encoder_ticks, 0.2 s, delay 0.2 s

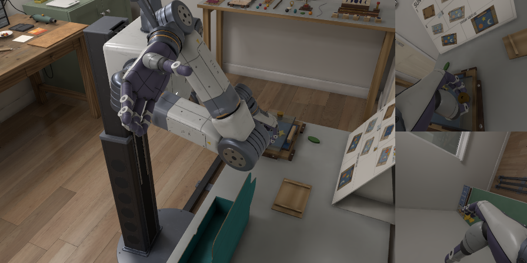R joints 79 13 14 131 108 107 -96, 301 -534 644, 66 -75 5, -62 -58 -53, 96, tips 15 -12 123, 21 106 124, 4 106 125, -13 107 122, -28 104 102. L joints -4 21 -30 133 -14 -96 51, 393 172 53, 1 0 -100, -94 -34 -1, 19, tips 16 -29 124, 24 -63 125, 6 -64 125, -10 -40 64, -21 -40 58. Torso joints 720. Base. Camera 524 -985 940, -27 76 -59, 95 31 -3
2950,2195,2208,3540,3275,3263,960,96,15,-12,123,21,106,124,4,106,125,-13,107,122,-28,104,102,1998,2287,1711,3560,1887,961,2631,19,16,-29,124,24,-63,125,6,-64,125,-10,-40,64,-21,-40,58,720,0,0,2048

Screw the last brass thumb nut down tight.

2948,2195,2209,3539,3276,3262,961,96,15,-12,123,21,106,124,4,106,125,-13,107,122,-28,104,102,2019,2504,1743,3562,2261,1219,2350,4,16,-47,118,22,-54,123,6,-56,122,-10,-40,60,-21,-40,55,720,0,0,2048
